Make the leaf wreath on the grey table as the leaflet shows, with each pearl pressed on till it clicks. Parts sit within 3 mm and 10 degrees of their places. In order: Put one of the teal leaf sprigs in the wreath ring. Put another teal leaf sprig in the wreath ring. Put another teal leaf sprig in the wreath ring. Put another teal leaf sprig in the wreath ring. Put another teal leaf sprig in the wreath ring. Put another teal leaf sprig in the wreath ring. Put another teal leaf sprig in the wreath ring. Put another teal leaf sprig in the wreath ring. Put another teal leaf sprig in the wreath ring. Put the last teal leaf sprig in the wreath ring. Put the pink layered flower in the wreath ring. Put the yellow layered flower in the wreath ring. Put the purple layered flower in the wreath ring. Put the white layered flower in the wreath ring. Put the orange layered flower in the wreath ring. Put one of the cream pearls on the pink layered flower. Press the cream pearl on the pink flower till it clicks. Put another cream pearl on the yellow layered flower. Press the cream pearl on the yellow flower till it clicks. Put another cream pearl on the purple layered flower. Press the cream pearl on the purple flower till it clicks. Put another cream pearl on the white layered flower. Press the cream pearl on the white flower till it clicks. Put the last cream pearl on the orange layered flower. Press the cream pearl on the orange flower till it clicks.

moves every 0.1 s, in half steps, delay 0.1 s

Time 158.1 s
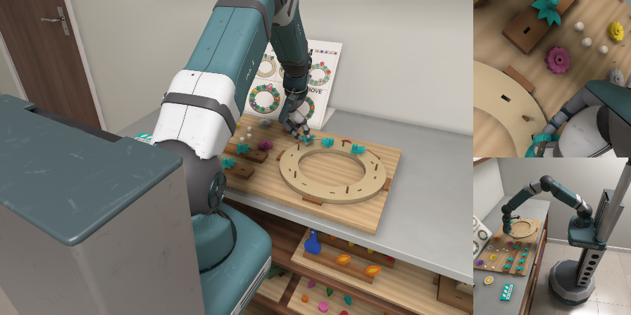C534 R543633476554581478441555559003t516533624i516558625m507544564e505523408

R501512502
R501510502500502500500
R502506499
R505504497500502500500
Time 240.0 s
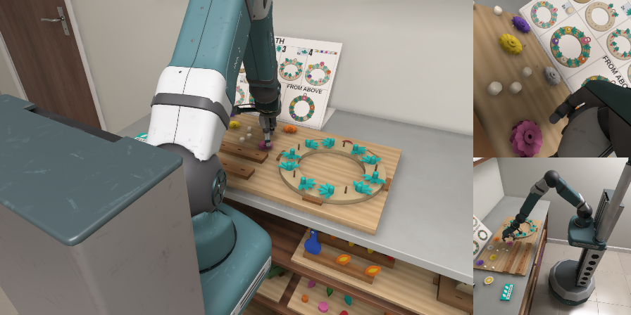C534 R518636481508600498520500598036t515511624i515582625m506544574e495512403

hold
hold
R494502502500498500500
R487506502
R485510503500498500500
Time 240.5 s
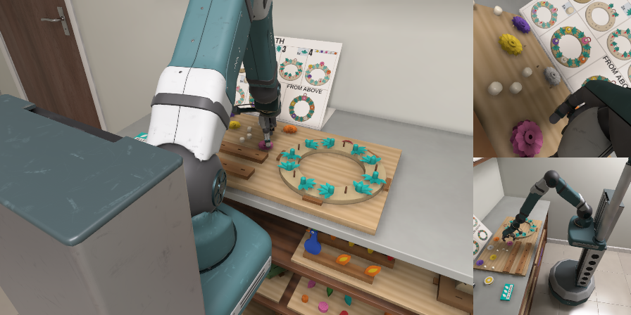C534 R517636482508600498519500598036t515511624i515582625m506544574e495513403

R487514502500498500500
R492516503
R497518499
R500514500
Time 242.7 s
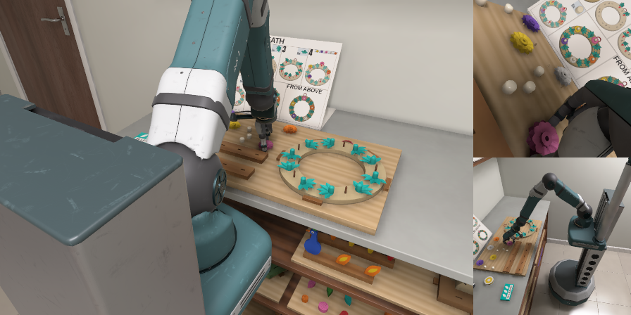C534 R515641482508600499518500598027t515518624i515576625m506544568e495516406

Ri501493500m500500497
R500492500
R499484498
R499468498
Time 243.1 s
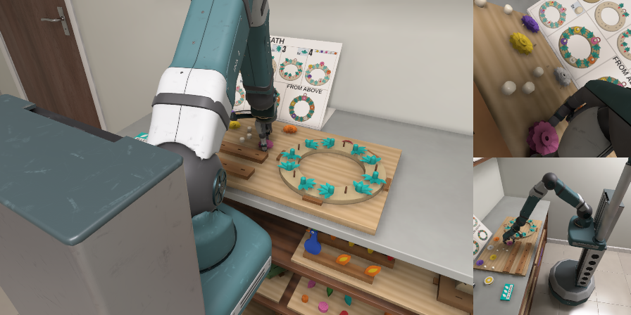C534 R515639482508600499518500598027t515518624i515576626m506544566e494514405

R504456499
R521452499500504500500
R542460494500508500500
R572474489500514500500
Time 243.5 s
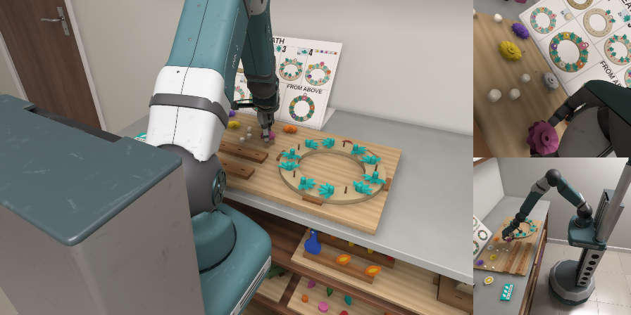C534 R519630481508600499521500598027t515518624i515576626m506544565e495509400

R600488485500520500500
R619498482498524501500
R630504480500526500500
R633506478500524500500
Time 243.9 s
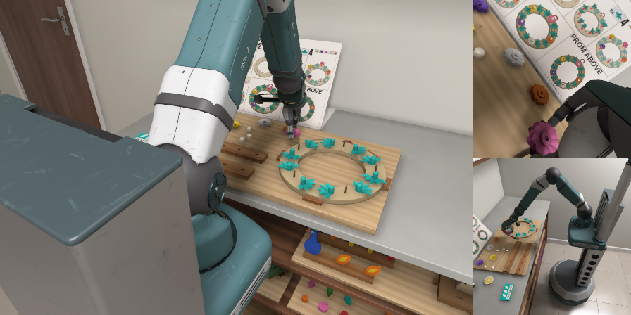C534 R542629478506600497537500593027t515518624i515576626m506544565e504511398

R633506478500524500500
R623504480500522500500
R607502481502518499500
R576502484502512499500
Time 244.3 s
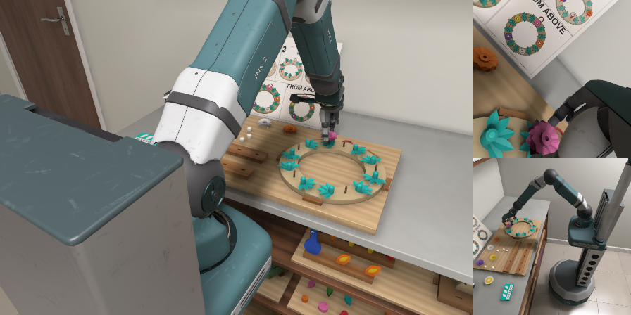C534 R569630474505600497552500585027t515518624i515576626m506544565e515517397

R546502489500506500500
R524500496500504500500
R512500497
hold
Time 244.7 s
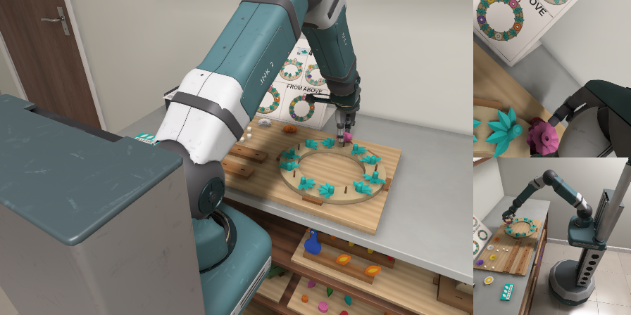C534 R573630473505600496554500584027t515518624i515576626m506544565e518519397

R503500498
hold
Rt499506500i501493499m500501499
hold
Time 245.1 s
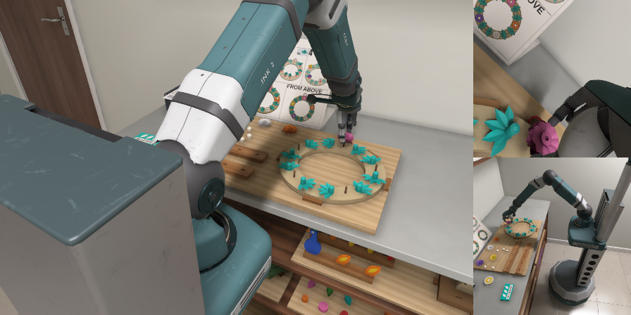C534 R573630473505600496554500584027t515518624i515576626m506544565e518519397

hold
R500506500
R500510500
R500512500
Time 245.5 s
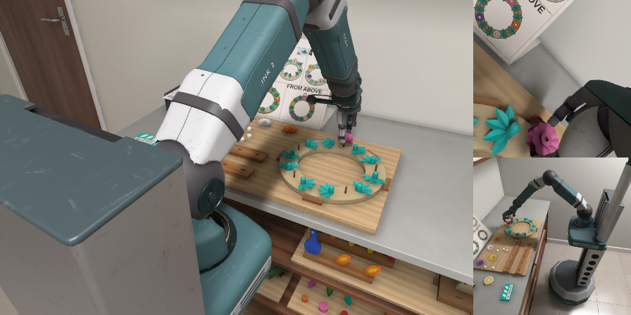C534 R573632473505600496554500584028t514517625i515576625m506545565e518519397

R500514500
R500514500
R500514500
R500516500
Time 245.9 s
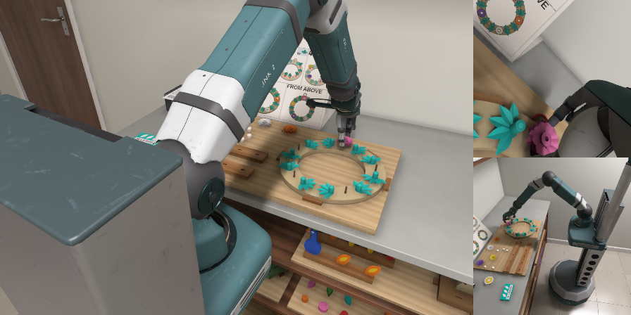C534 R573634473505600496554500584028t514517625i515576626m506545565e519521398

R500518500t501507499
R500514500
R500508500
hold
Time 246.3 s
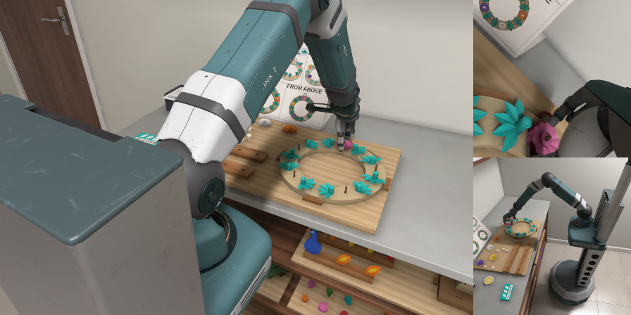C534 R573637473505600496554500584028t514517625i515576625m506545565e519523399

hold
Rt501505499i500495499
Rt500502500i500498500
Rt500499500i500501500
Rt500497500i500503500
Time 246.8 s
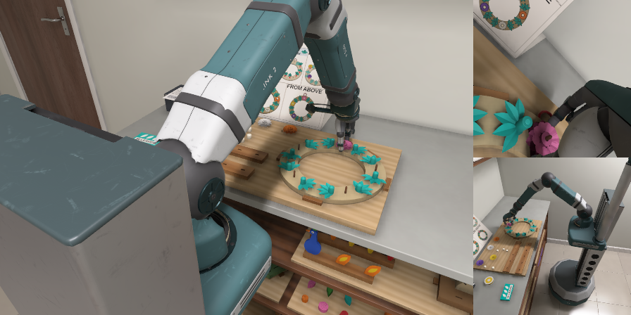C534 R573637473505600496554500584030t514516625i515577625m506545565e520523399

Rt500495500i500505500
Rt500494500i500506500m500499504
Rt500496500i500504500m500500506
Rt501499500i500501500m500500506
Rm500500505
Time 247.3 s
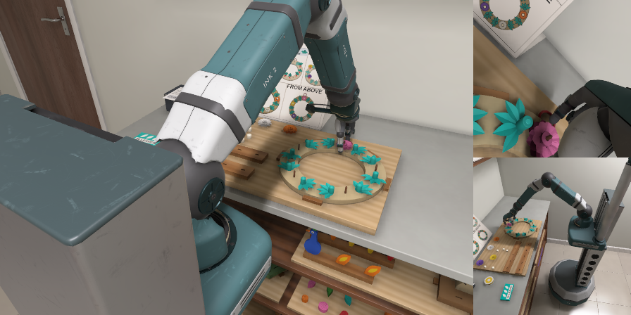C534 R573637473505600496554500584037t514511625i515583625m506544569e520523399

Rm500499504
R502498499
R502488499
R498478501m500500501
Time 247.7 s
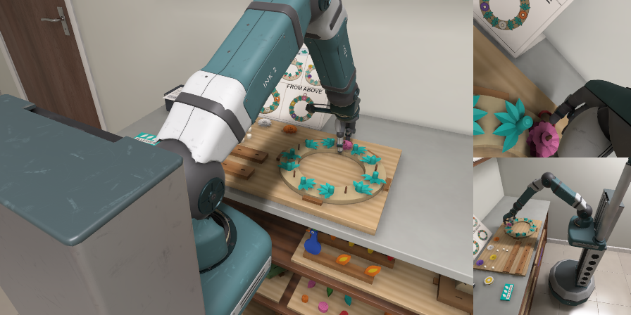C534 R573637473505600496554500584036t515511625i515582625m506543574e519522398

R492464503502498499500
R484458508499494498500
R461468521498488497500
R435482535498482497500
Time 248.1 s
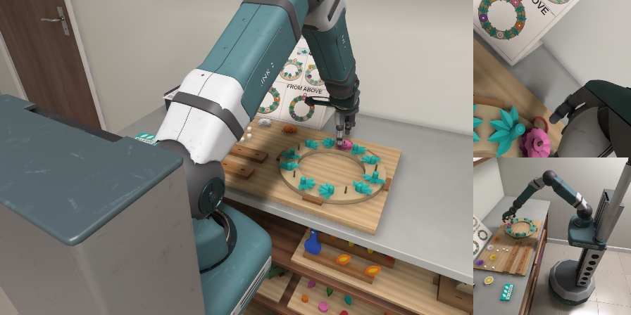C534 R571630474507600496552500586036t515511625i515582625m506544574e516518397

R407494551498474494500
R389498560498470494500
R381500563498468494500
R379500564498466494500
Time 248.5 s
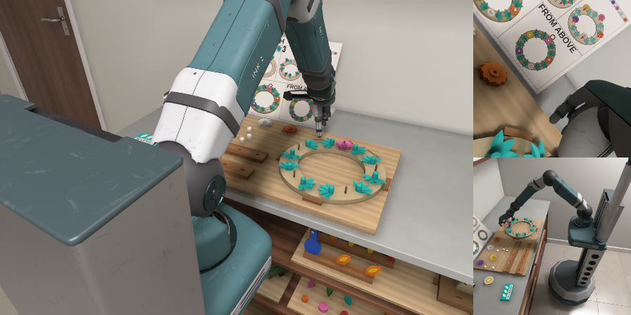C534 R551628485511599497534499594036t515511625i515582625m506544574e507516402

R378502562498466494500
R377502563498468494500
R378500562498468494500
R379498564500468493500
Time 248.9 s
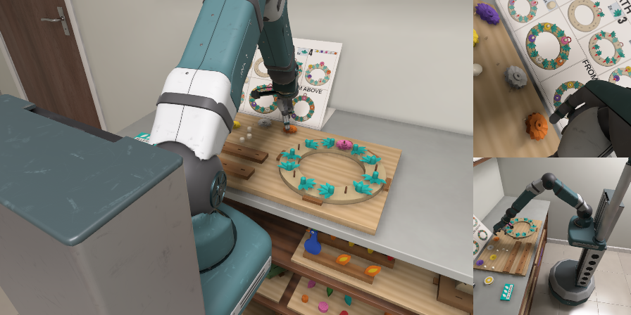C534 R524628500518598499507500600036t515511625i515582625m506544574e496518408

R378500562500468493500
R379502560500470493500
R392502554501474494500
R411506543501478494500
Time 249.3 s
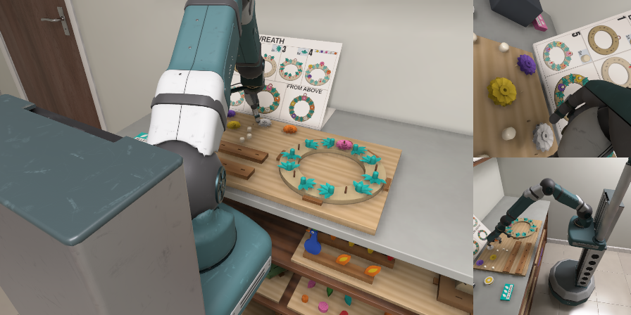C534 R503629511522597503487500599036t515511625i515582625m506544574e486523413

R440520529501486497500
R466532517502492499500
R484532508
R494522502
